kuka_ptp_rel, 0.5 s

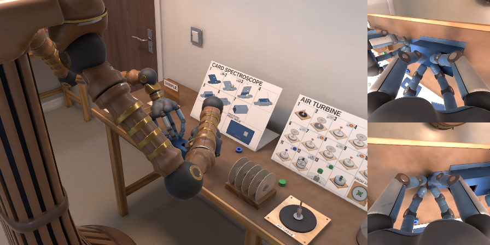R joints 83 48 -107 115 54 -88 -11, 510 -288 29, -1 18 -98, 67 73 13, 22, tips 0 -20 179, 21 0 179, 0 21 179, -21 0 179. L joints 43 37 -98 112 50 -69 24, 502 -134 75, 4 -58 -82, -74 53 -41, 19, tips 0 18 177, 20 0 179, 0 -21 179, -18 1 177. Torso joints 454. Base. Camera -346 -1121 978, 57 62 -54, 74 -68 -1

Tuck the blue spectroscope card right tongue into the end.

R: PTP_REL {A1 -1.88, A2 -0.25, A3 -0.51, A4 -0.56, A5 -1.57, A6 -0.26, A7 0.50}
R: GRIP(21.2)
L: GRIP(47.7)
L: SET_thumb({thumb_x 0.0, thumb_y 1.0, thumb_z 0.4})
L: SET_ring({ring_x -2.6, ring_y -1.0, ring_z 0.0})
SET_base({forward -0.1, left -0.1, turn_left -0.07})
